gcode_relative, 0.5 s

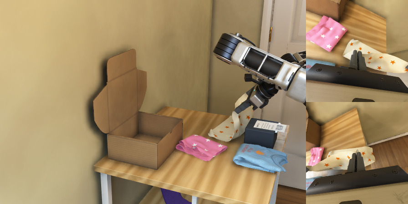R 481 -199 134, 62 33 -71, 30 -94 -17, 2. L 410 17 133, 69 10 -71, 31 -94 17, 2. Base. Camera -257 1237 652, 64 -69 -34, -74 -68 0

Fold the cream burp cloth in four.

T1 G91 G1 X6.4 Y-0.7 Z-18.3 A-2.2 B4.4 C-0.5 S0.0
T2 G91 G1 X19.3 Y3.6 Z-14.8 A-0.8 B4.5 C-1.9 S1.7
